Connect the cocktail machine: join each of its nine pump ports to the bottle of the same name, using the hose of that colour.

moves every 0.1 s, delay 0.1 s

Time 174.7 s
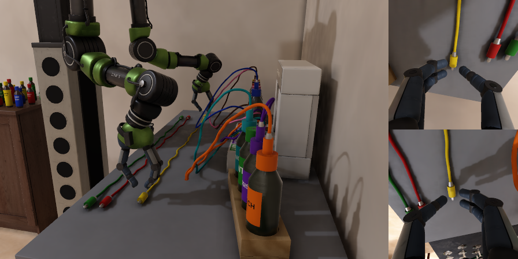C516 R468581420510599488597488477022t500480645i512519646m488519646e418506482 L514581625514599508403512522022t500520646i512481647m488481647e446507582

hold
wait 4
R499500500
R499501500
R499502499
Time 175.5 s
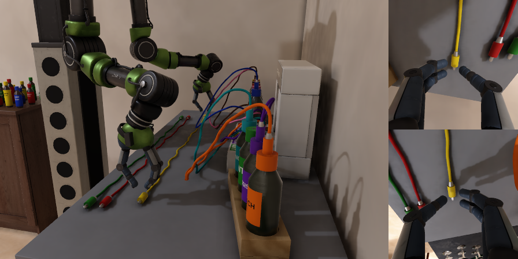C516 R468581420510599488597488478022t500480645i512519646m488519646e419506481 L515581625514599507403512523022t500520646i512481647m488481647e447507582

hold
hold
hold
hold
R500507503500500501500 L498507497501500501500
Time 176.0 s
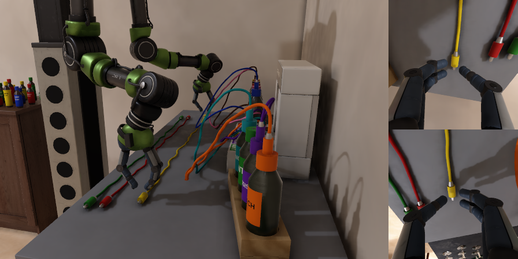C516 R468582420510599488597488478022t500480645i512519646m488519646e419506481 L515581625514599507403512523022t500520646i512481647m488481647e447507582

R501514506500500503500 L498514495501500503500
R501519506501500504500 L498519495501500504500
R501520504501500504500 L499520496501499504500
R500518501 L499519498501499503500
